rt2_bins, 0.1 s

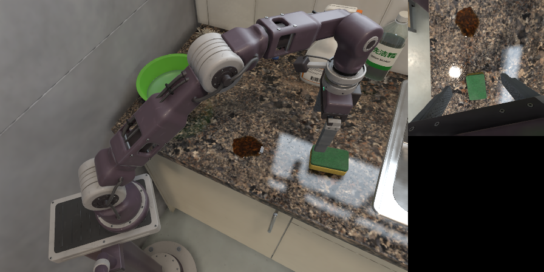R 621 19 148, -1 0 -100, 46 89 0, 110. Camera 291 -303 716, 8 56 -82, 96 -27 -9

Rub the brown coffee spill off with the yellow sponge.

0 138 121 114 130 128 123 0
